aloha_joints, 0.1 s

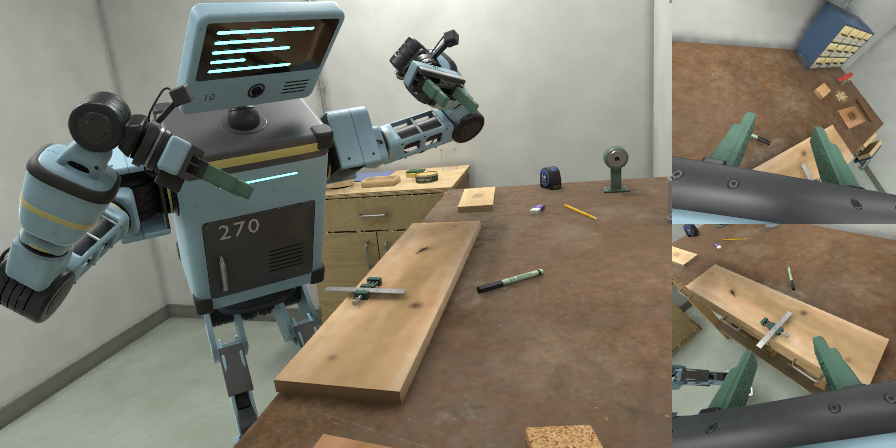R joints 97 35 -30 107 -76 90 -22, 480 -108 253, 6 80 -60, 100 -2 7, 63. L joints 47 92 31 140 -94 78 68, 407 347 321, 87 -8 -48, 7 -95 30, 62. Torso joints 392. Camera 1264 -264 370, -91 35 -24, 39 91 -14
[0.828, 1.613, 0.539, 2.438, -1.640, 1.360, 1.191, 0.56, 1.693, 0.613, -0.521, 1.860, -1.319, 1.566, -0.383, 0.58, 0.392]

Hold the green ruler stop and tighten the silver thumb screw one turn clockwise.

[0.725, 1.732, 0.487, 2.444, -1.603, 1.167, 1.121, 0.40, 1.704, 0.560, -0.587, 1.858, -1.373, 1.585, -0.470, 0.21, 0.392]
